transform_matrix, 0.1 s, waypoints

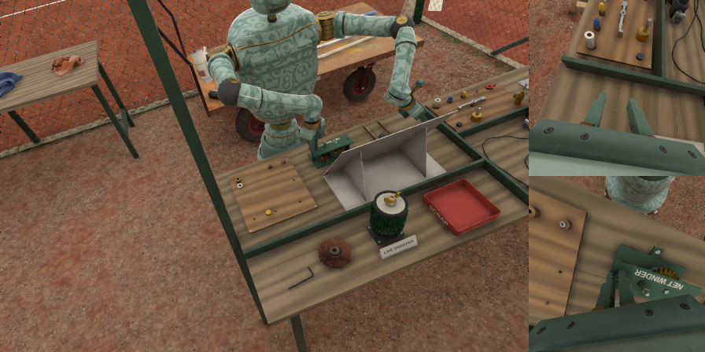R 456 -38 70, 0 0 -100, -50 87 0, 8. L 526 417 75, 4 63 -77, 100 -7 -1, 37. Base. Camera 1354 -483 1025, -66 16 -73, 39 91 -15
right matrix: -0.866 -0.501 0.003 0.456 -0.501 0.866 0.004 -0.038 -0.005 0.002 -1.000 0.070; gripper: 0.008
left matrix: 0.060 0.997 0.042 0.526 0.771 -0.073 0.633 0.417 0.634 -0.005 -0.773 0.075; gripper: 0.037
base: 0.000 0.000 0.000

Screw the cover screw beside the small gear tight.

right matrix: -0.870 -0.493 0.003 0.457 -0.493 0.870 0.004 -0.039 -0.005 0.002 -1.000 0.070; gripper: 0.000
left matrix: 0.060 0.997 0.042 0.525 0.771 -0.073 0.633 0.417 0.634 -0.005 -0.773 0.075
